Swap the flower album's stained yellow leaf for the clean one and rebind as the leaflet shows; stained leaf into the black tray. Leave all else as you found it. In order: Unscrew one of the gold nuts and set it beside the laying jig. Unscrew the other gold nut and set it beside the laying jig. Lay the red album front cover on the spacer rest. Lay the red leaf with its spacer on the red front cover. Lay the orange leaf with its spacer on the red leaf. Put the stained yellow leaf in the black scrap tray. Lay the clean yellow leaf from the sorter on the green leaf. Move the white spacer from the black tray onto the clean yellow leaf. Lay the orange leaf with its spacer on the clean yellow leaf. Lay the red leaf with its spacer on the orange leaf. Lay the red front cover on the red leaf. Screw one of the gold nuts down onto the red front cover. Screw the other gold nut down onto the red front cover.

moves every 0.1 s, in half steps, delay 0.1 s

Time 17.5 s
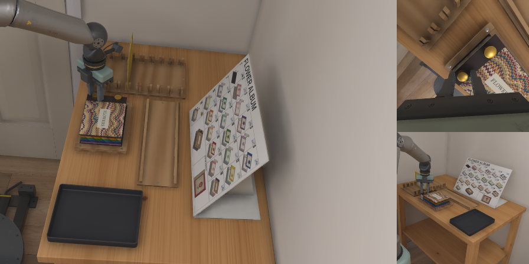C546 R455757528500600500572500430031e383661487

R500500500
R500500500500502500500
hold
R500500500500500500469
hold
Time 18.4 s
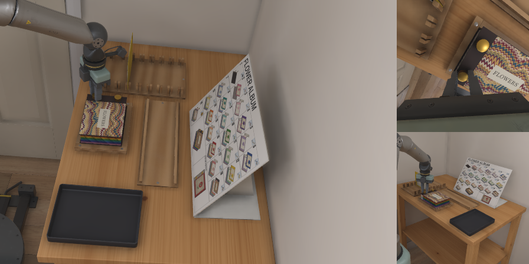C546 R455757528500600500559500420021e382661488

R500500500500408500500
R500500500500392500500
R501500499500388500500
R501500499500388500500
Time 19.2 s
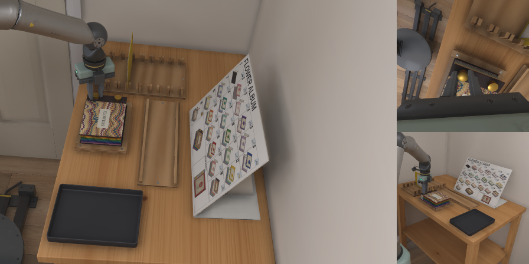C546 R455757528500600500582500557021e386661483

R501500499500388500500
R503500500500388500500
R501500501500388500500
R500500500500388500500
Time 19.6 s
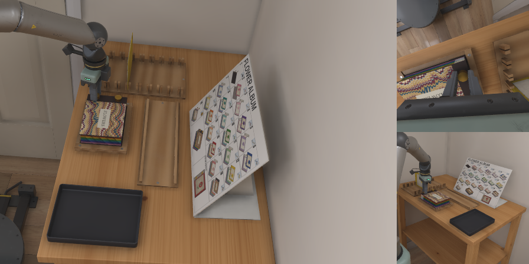C546 R455757528500600500501500600021e388661480

R500500500500388500500
R500500500500388500500
R500500500500388500500
R500500500500388500500
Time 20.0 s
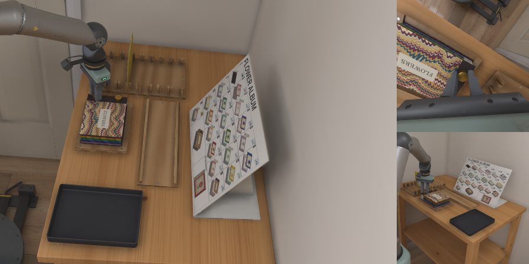C546 R455757528500600500433500574021e389661477

R499500501500388500500
R499500501500388500500
R499500501500388500500
R500500500500388500500
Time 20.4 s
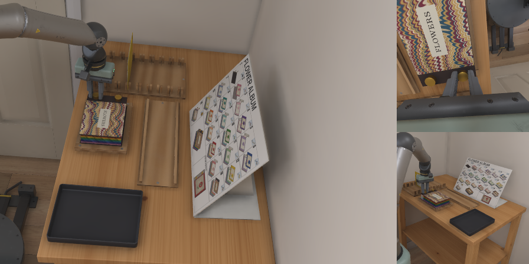C546 R455757528500600500401500487021e392662473

R499500501500388500500
R500500500500388500500
R500500500500388500500
R500500500500388500500
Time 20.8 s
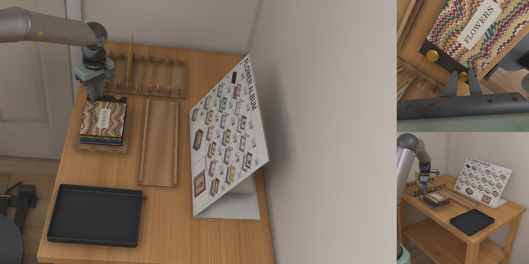C546 R455757528500600500436500423021e394662471

R500500500500388500500
R500500500500388500500
R500500500500388500500
R499500499500388500500
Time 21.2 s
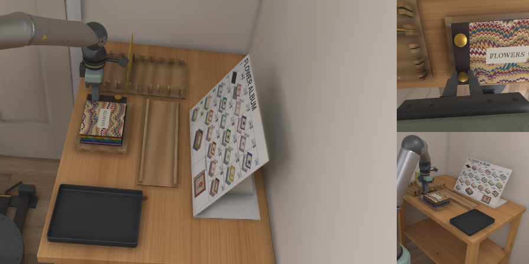C546 R455757528500600500516500401021e398664466

R499500499500400500500
R500500500500440500500
hold
hold
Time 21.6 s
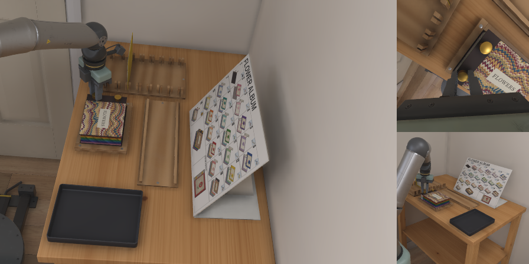C546 R455757528500600500568500426021e402666462

R501500499500500500510
hold
hold
hold
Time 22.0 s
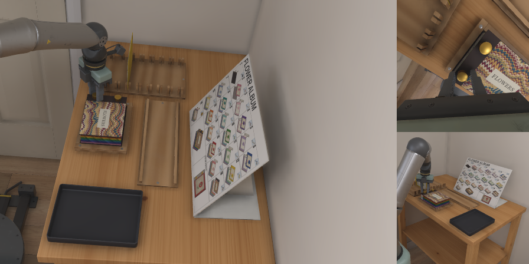C546 R455757528500600500568500427031e402666462

hold
R499500501500530500500
R499500501500576500500
R500500500500604500500
R500500500500610500500
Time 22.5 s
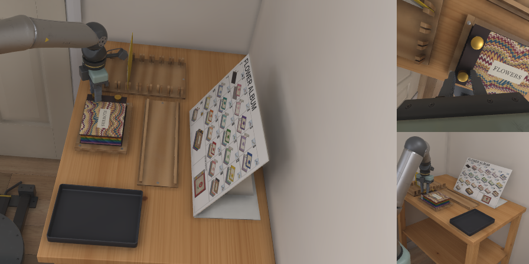C546 R455757528500600500526500403031e399664465

R500500500500612500500
R500500500500612500500
R500500500500612500500
R500498500500612500500
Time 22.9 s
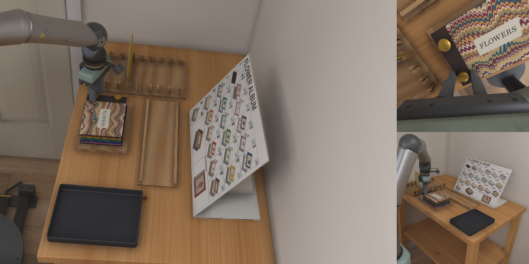C546 R455757528500600500445500417031e395663470

R500500500500612500500
R500500500500612500500
R500500500500612500500
R500500500500612500500
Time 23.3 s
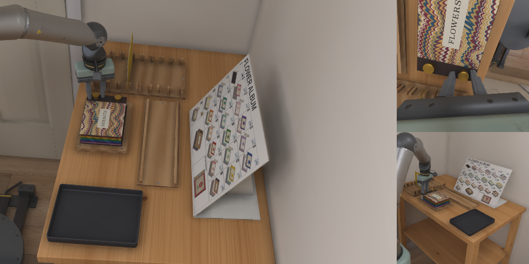C546 R455757528501600500403500477031e393662473

R500500500501612501500
R500500500501610501500
R500500500500612500500
R500500500500612500500
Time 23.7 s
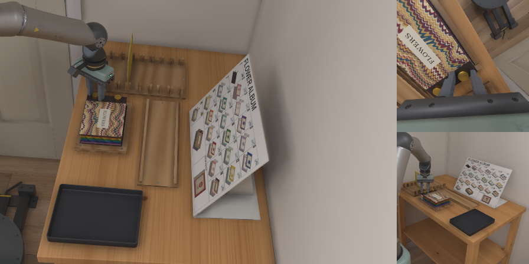C546 R455757528500600500425500566031e390661477

R500500500500612500500
R500500500500612500500
R500500500500612500500
R500500500500612500500
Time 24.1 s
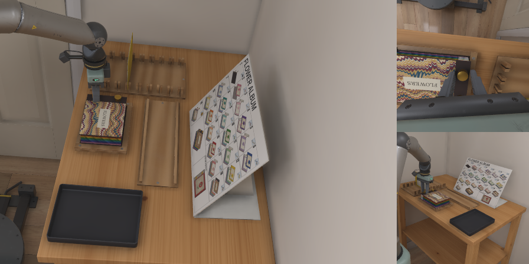C546 R455757528500600500490500600031e388661479

R500500500500612500500
R500500500500610500500
R500500500501612501500
R500500500500612500500
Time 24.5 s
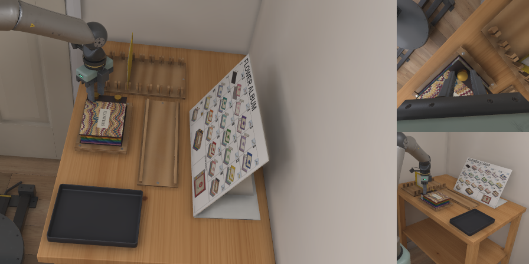C546 R455757528500600500568500573031e386661482

R500500500500612500500
R500500500500612500500
R500500500500612500500
R500500500500612500500
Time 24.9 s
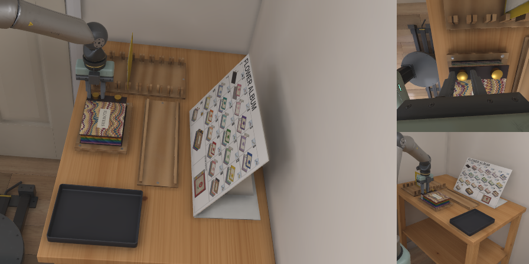C546 R455757528500600500600500496031e385661485

R500500500500612500500
R500500500500612500500
R500500500500582500500
R500500500500536500500
